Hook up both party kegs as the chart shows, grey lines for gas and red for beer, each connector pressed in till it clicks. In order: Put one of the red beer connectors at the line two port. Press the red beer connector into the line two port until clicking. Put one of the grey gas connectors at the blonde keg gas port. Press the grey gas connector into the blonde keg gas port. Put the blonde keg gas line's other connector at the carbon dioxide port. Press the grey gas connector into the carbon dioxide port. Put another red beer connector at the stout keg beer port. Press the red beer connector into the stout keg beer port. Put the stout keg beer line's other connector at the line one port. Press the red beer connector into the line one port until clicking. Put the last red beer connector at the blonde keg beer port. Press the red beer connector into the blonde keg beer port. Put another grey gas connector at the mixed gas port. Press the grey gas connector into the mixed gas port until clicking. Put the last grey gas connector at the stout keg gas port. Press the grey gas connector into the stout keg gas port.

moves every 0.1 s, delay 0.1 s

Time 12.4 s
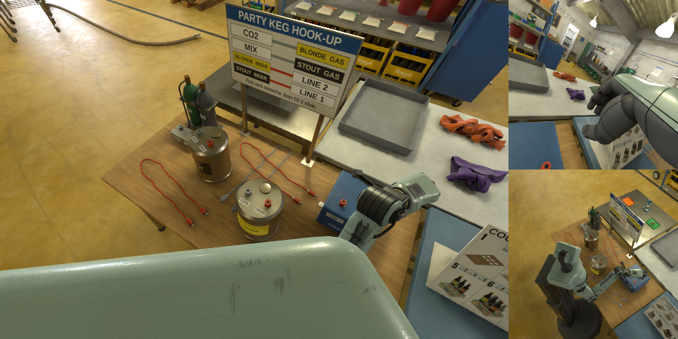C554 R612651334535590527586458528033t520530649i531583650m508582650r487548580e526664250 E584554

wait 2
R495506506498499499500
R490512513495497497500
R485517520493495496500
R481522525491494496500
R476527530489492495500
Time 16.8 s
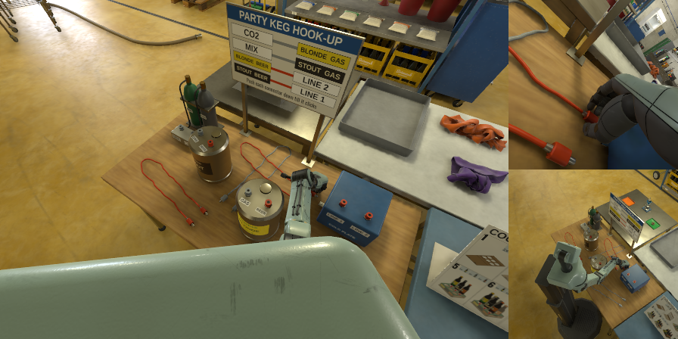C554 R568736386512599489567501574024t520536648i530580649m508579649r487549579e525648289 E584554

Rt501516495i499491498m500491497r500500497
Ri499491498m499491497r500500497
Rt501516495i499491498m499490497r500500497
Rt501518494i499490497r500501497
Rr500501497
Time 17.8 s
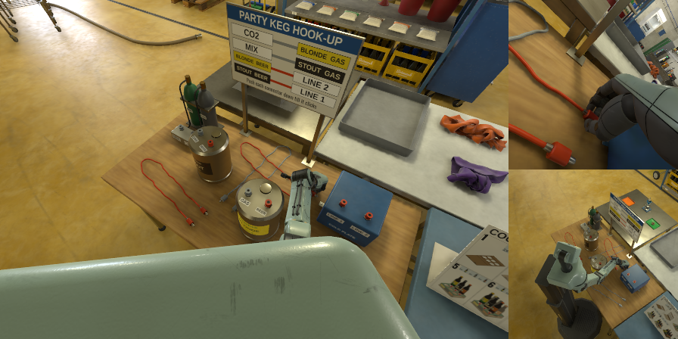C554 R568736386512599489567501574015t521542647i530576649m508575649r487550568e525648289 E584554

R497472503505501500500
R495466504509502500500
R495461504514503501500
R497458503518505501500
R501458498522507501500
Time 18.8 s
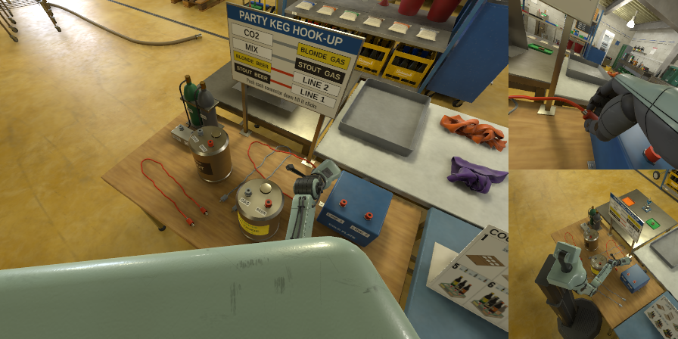C554 R569700386511591539580468552015t521542647i530576649m508575649r486552567e519663259 E584554

R527478468524512506500
R530481464524513507500
R532485461523513508500
R533488458523513509500
R534490456523513509500
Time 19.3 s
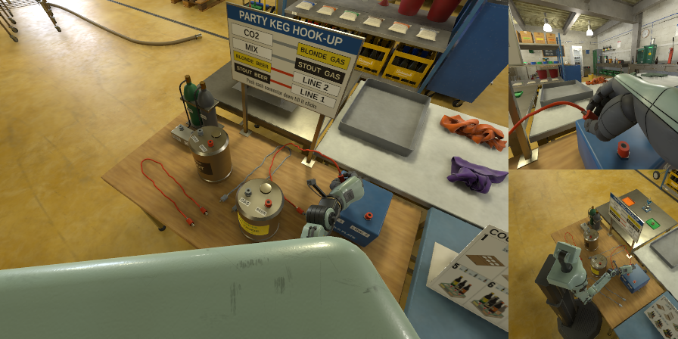C554 R583686370514567573592464516015t521542647i530576649m508575649r486552567e515666240 E584554

R534493454523512509500
R533494455522511509500
R531496458521511509500
R527498464518509508500
R522499470515507507500
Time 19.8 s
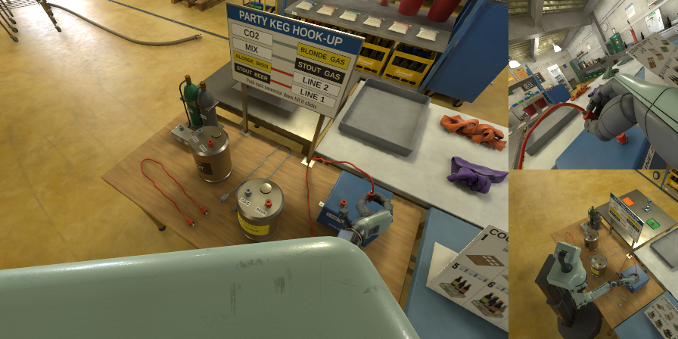C554 R604679345524532592597483480015t520541647i530576649m508575649r486552567e509667228 E584554

R517500478512506505500
R512502486508504503500
R507502492505503502500
hold
hold
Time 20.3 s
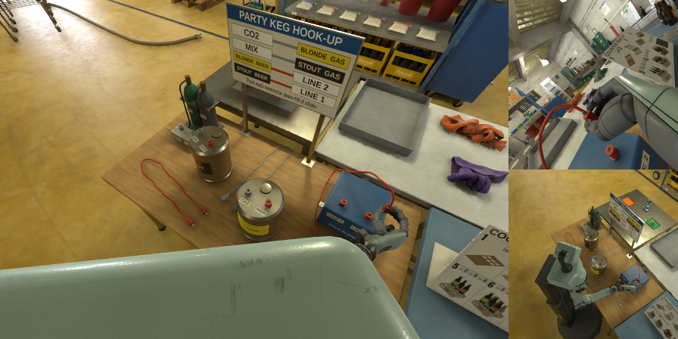C554 R612679334530516594595497470015t520541647i530576649m508575649r486552567e507667227 E584554

hold
hold
hold
hold
hold
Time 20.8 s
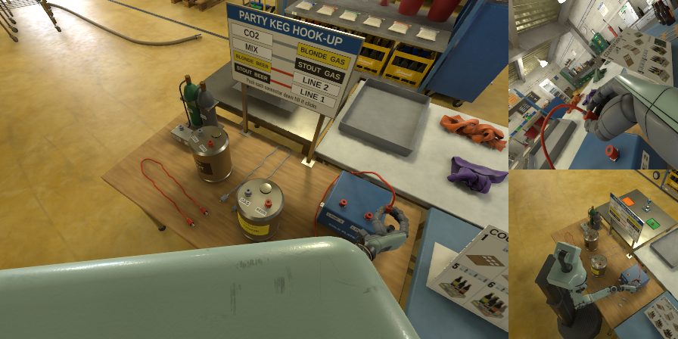C554 R612679334531516594595497469015t520541647i530576649m508575649r486552567e507667227 E584554

hold
R500499500
Re500504500
Re499508499
Re499510499
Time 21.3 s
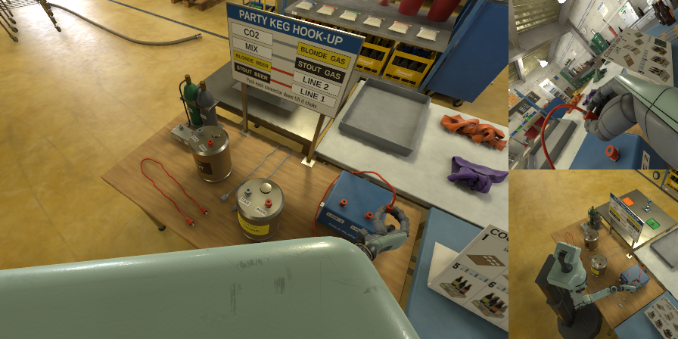C554 R612678334531516594595497469015t520541647i530576649m508575649r486552567e507666227 E584554

Re499512499
Re499514499
R500499500e499516499
Re500517500
Re500518500
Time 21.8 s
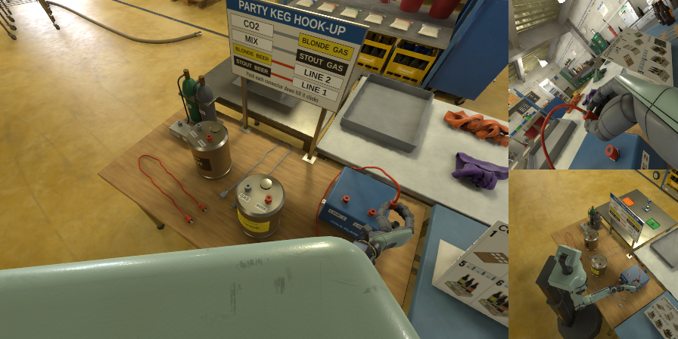C554 R612670334531516594595497469015t520541647i530576649m508575649r486552567e507666226 E584554

Re500519500
Re501520501
Re501520501
Re501520502
Re502520502
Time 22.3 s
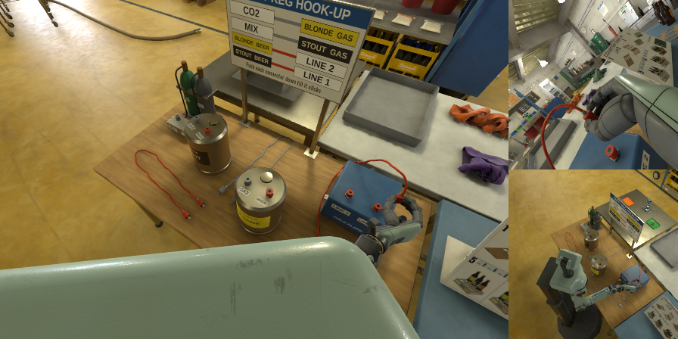C554 R612660334531516594595497469015t520541647i530576649m508575649r486552567e507666227 E584554

Re502520502
Re502520503
Re503520503
Re503520504
Re504520504
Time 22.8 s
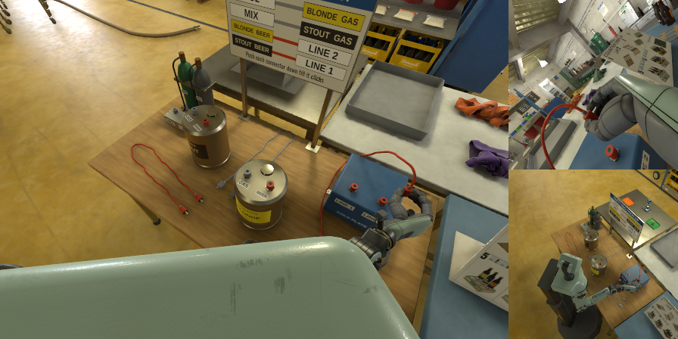C554 R612650334531516594595497469015t520541647i530576649m508575649r486552567e508667228 E584554

R500500500e504520504
Re503517504
Re503513503
Re502510502
hold
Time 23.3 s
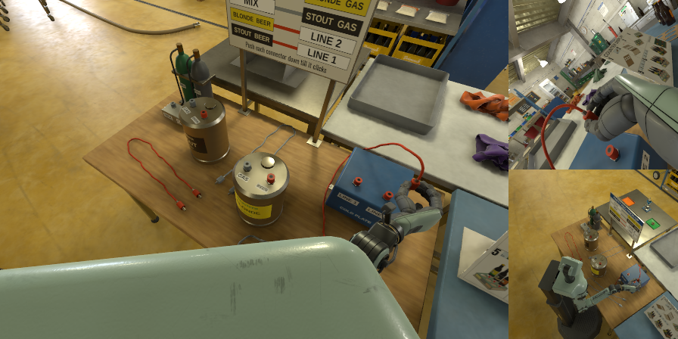C554 R612640334531516594595497469015t520541647i530576649m508575649r486552567e510666230 E584554

Re501505501
hold
hold
hold
hold
R496503502501504500500
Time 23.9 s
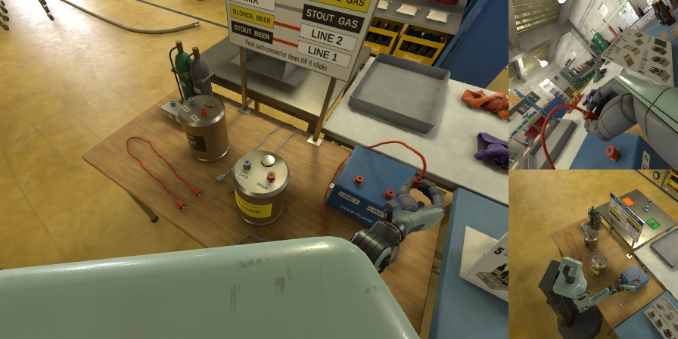C554 R612638334531516594595497469015t520541647i530576649m508575649r486552567e511667231 E584554

R492505505501508500500
R490507506501511500500
R491507506501512500500
R491507506501514500500
R491509506502516500500
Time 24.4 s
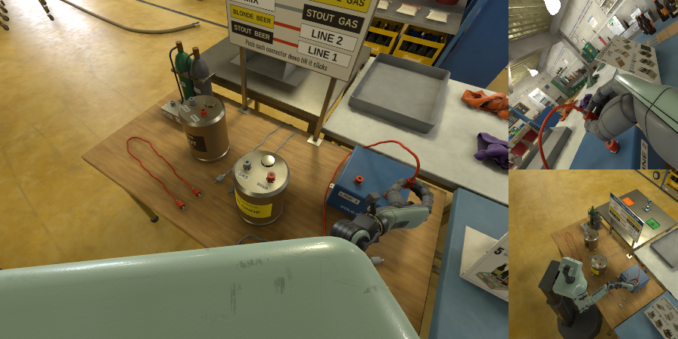C554 R609640336543515589590497457015t520541647i530576649m508575649r486552567e511667231 E584554

R491512507502517500500
R492512506502517500500
R494512505501514500500
R497513503500508500500
R500513501
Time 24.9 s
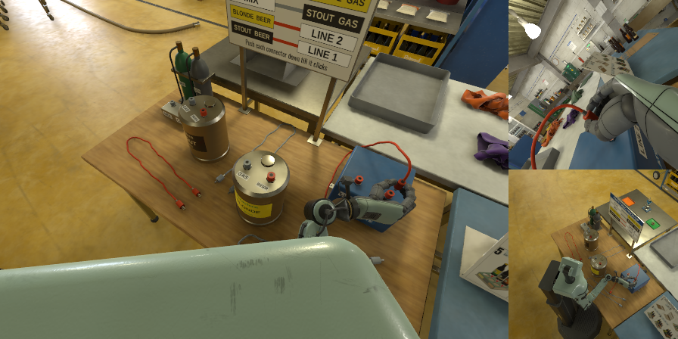C554 R605646338569512571572499430015t520541647i530576649m508575649r486552567e515666240 E584554

R500510500
R500508499500499501500
R500506500
R500506500
R500506500
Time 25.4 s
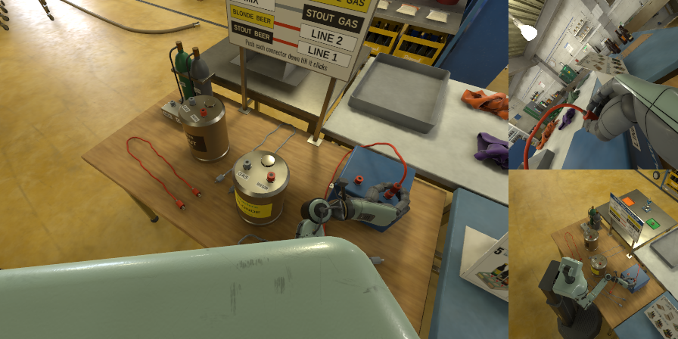C554 R605652338570512570571499429015t520541647i530576649m508575649r486552567e515666241 E584554

R500505500
hold
hold
R500505500
R500509500t503525490i499488497m499486494
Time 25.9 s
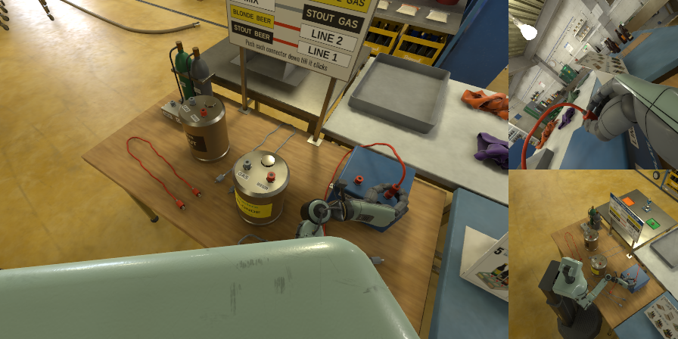C554 R605653339570512570571499429015t521541647i530576649m508575649r486552567e515666240 E584554

R501509500t503527490m499485494
R501508501t502527489i498486496
R500508501t501527489m499484493
hold
hold
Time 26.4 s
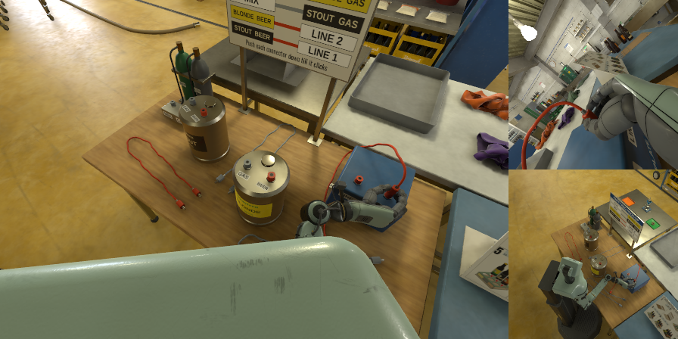C554 R606655339571511570570499429014t523542647i531576650m509575649r486552567e515667241 E584554

hold
hold
R500501500t500514495i499492498m499492497
R500496500498500501500t500499500i500499500m500499500
R501493500493498501500i500501500m500501500
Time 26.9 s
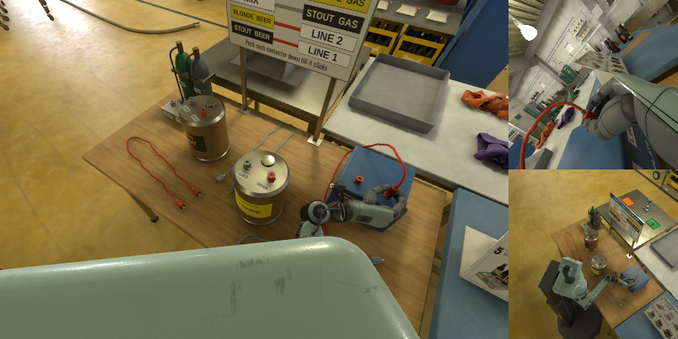C554 R605655339570512570571499429014t522542647i531576650m509575649r486552567e515667240 E584554

R501490501488496501500
R502488501485496501500t501501500i500502500m500501500
R503488501484496501500t501500500m500501500
R503488501484495501500m500502500
R503488502484495501500t501500499i500499500m500501500
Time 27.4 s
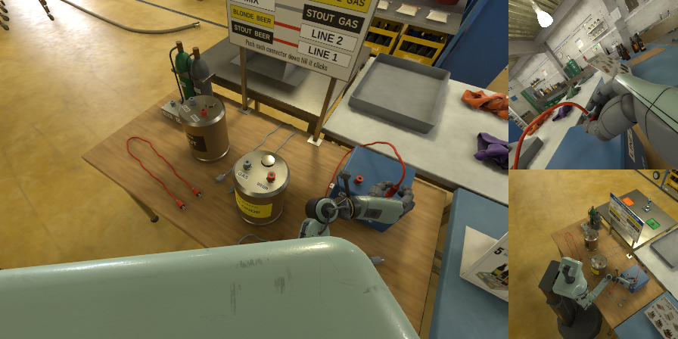C554 R606650339565532569575483437020t522539648i531579650m509577649r486552567e515666241 E584554

R502489502484496501500i500499500
R502490502484496501500t499497500r500498504
R502491502484495501500t498495501i500501500m499501500r501497508
R503493502484495501500t497496502i499499500m499499501r501497511
R503495503484495501500t498501501i499496500m499496500
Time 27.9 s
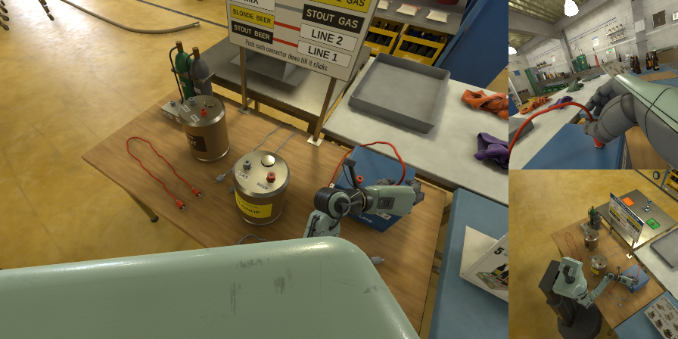C554 R607646340559552562581468450022t522537647i531578650m509578649r486550572e517666245 E584554

R502497503485496501500m500496500
R501499502491498501500t499501500i500501500m500499500
Rt500507498i500498499m500497499r500500499
Rt499500500i500499500m500499500r500500501
Rt500502500i500497500m500497500r500500501
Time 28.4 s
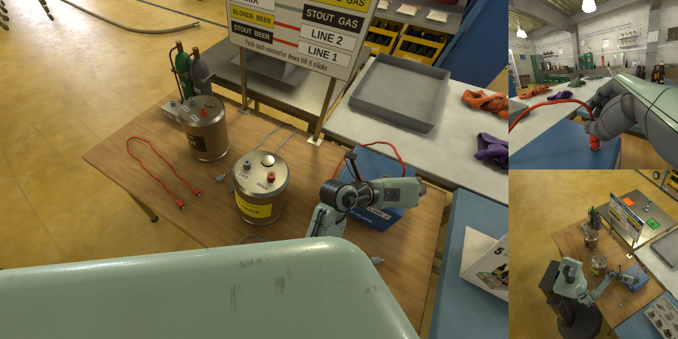C554 R608645341554565554584461462018t520538648i530575650m508575649r487549579e520665250 E584554

Rt500501501i500497501m500497501
R500500500i500496500m500496500
Rt500503500i500495500m500495500
Rt500504500i500495500m500495500
Rt500504500i500495500m500495500
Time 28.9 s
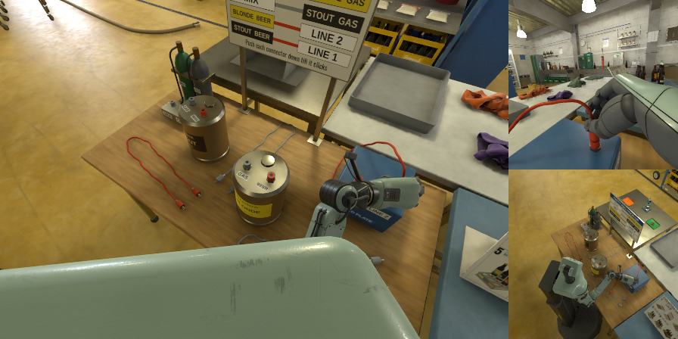C554 R608645341555564554584461462008t520541649i530569650m508568650r487549580e520665250 E584554

Rt500499500i500495500m500495500
Ri500494500m500495500
Ri500493500m500495500
Ri500493499m500499500
Rt501515496i498493497m499495497r500500498
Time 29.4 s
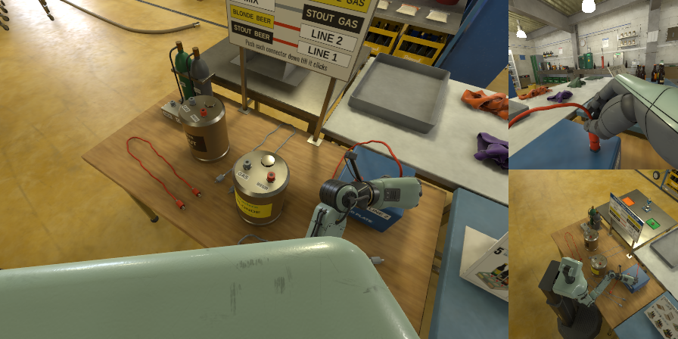C554 R608645341555564554584461462004t520539649i532563651m508562650r487549580e520665250 E584554

Rt502527491i496488494m499490494r500500496
Rt504534487i495486493m498486492
Rr500500496
Rr500500497
Rr500500497
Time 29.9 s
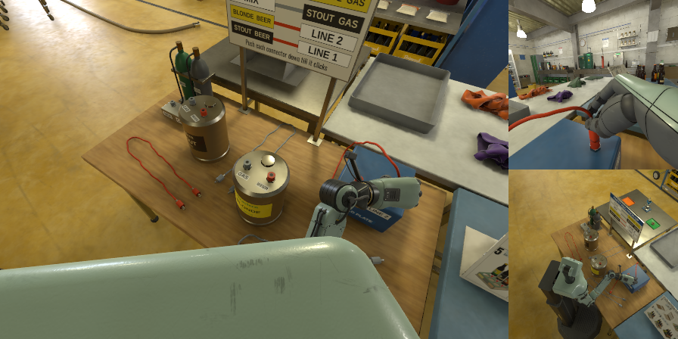C554 R608645341555564554584461462000t519543648i528560649m502561649r487549575e520665250 E584554

Rt503524491i499490496m505490495r500500497
Rt502516495i500493498m505493497r500501497
R499501500m503493497r500501497
R498503500t501520493i499492497m500491495r500501497
R498508501t501523492i498490496m499489494r500501497
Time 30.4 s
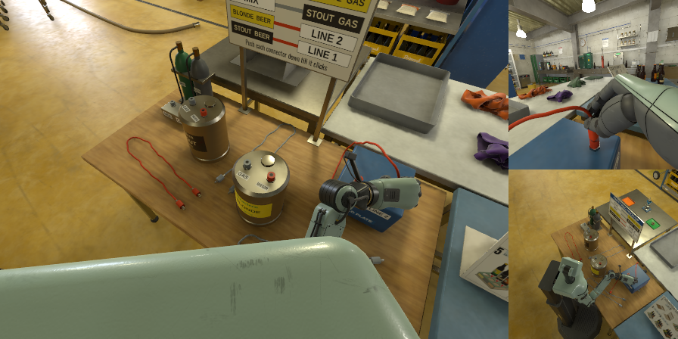C554 R607645340555564554584461462000t520543649i530560650m508562650r487550570e520665250 E584554

R499513502t502526490i497488495m499487493
R500516503t502528489i496488495m499486493r499502499
R501519503t502531487i496486494m499484492
R501517503t502530487i496486494
hold
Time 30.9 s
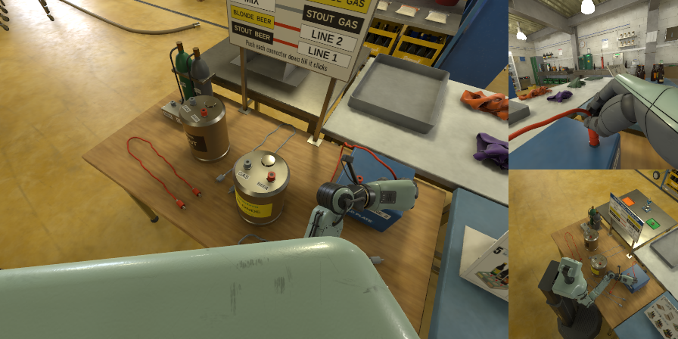C554 R607648341555563554583460461000t522545648i532560650m510564650r486552567e519665249 E584554

hold
hold
hold
hold
hold
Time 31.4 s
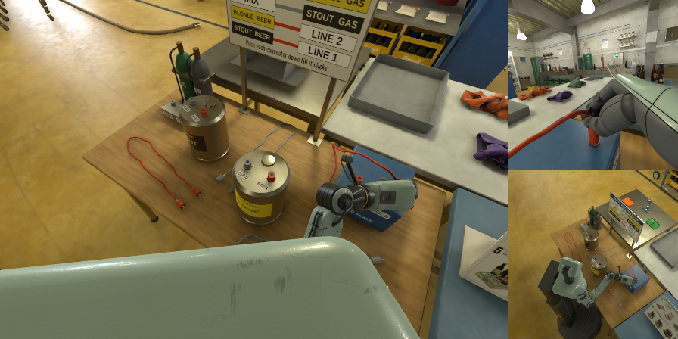C554 R607648341556563554583460461000t522545648i532560650m509564650r486552567e519665249 E584554

hold
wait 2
R501513504
R502507503
R502500502
R502498501
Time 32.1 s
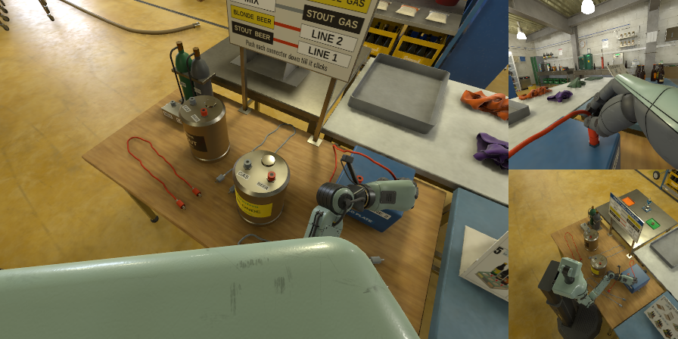C554 R607647341555563554583460461000t522545648i532560650m509564650r486552567e519665249 E584554

R501497501t501529488i495487494
Rt500519492i497495497m498492495r501499503
Rt499500498i500511500m499508498r501497508
R500498501t498487500i501520501m500516499r500499508
Rt498483501i500521501m500520501r500498508
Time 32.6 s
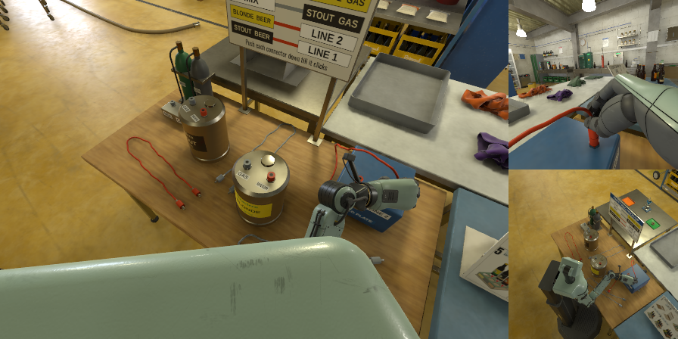C554 R607647340554565553584461462000t521545648i531561650m508563650r486551569e519665249 E584554

Ri499514500r500499505
Rt500494500i499505499m500505500
Rt500499500
Ri500499500m500499500
hold
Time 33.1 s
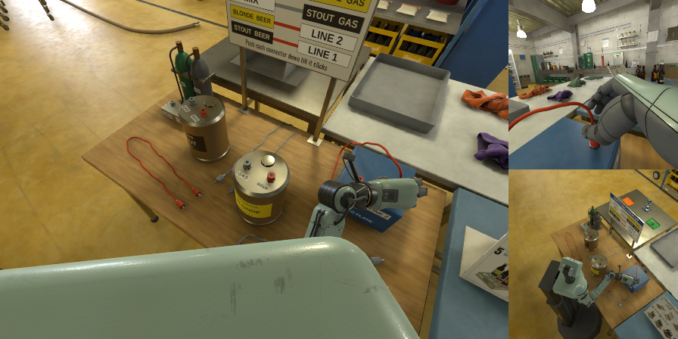C554 R607646340555564554584461462035t520529648i530583650m508583650r487549579e519665249 E584554

R500499499t500501500
R495496495
R489492489
R483489483
R481487478
R488492469498503501500
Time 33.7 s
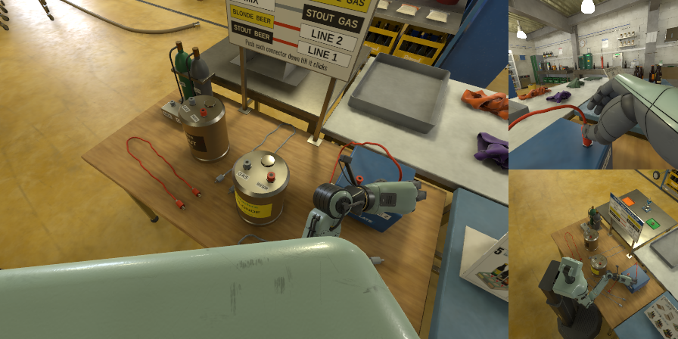C554 R601642335555564554584461462033t520530648i530582650m508583650r487549579e517666246 E584554

R498499461497506503500
R508509456497508504500
R516517455497510503500
R519518458498510503500
R518516462500510502500
